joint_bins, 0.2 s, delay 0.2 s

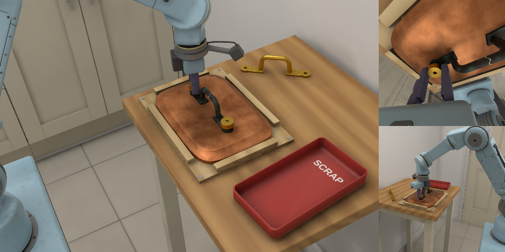R joints -35 32 -44 102 7 66 161, 549 36 51, 0 -1 -100, -30 -95 1, 25. Torso joints 374. Camera 198 -744 709, 29 69 -67, 89 -45 -8

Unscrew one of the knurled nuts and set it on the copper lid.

142 125 149 125 116 124 69 52 128
